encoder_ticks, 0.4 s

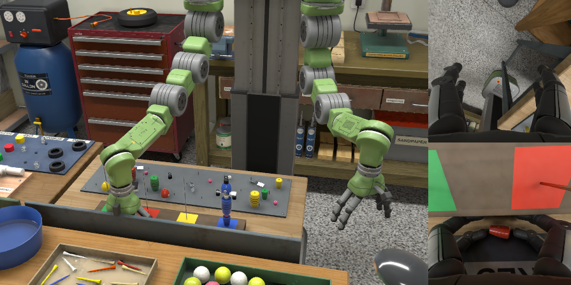R joints 9 49 13 26 148 104 48, 681 -287 -8, 4 0 -100, -1 100 0, 46, tips 18 -31 131, 18 31 130, -18 31 131, -18 -31 130. L joints 20 5 62 41 127 138 -131, 538 366 58, 0 0 -100, 53 -85 -1, 126, tips 18 74 147, 18 -74 147, -18 -74 147, -18 74 147. Torso joints 721. Base. Camera 1589 222 871, -84 -22 -50, -24 97 -2
2147,2600,2199,2349,3733,3228,2598,46,18,-31,131,18,31,130,-18,31,131,-18,-31,130,2277,2105,2758,2511,3493,3621,561,126,18,74,147,18,-74,147,-18,-74,147,-18,74,147,721,0,0,2048

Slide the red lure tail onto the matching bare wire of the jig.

2148,2590,2204,2355,3733,3228,2597,23,18,-21,130,18,21,130,-18,20,130,-18,-21,130,2277,2105,2758,2511,3493,3621,560,126,18,74,147,18,-74,147,-18,-74,147,-18,74,147,721,0,0,2048
